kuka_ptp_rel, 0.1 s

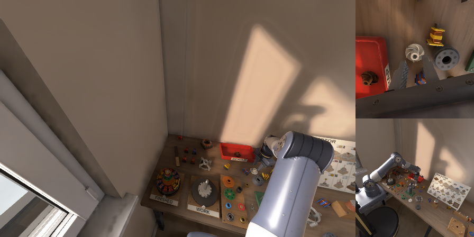R joints 18 60 62 0 58 -137, 602 -180 61, 0 0 -100, -88 -47 0, 30. Torso joints 523. Base. Camera 25 179 764, 77 24 -59, 30 -95 0

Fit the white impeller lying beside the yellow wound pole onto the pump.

PTP_REL {A1 0.07, A2 0.13, A3 -0.10, A4 0.01, A5 -0.01, A6 -0.56}
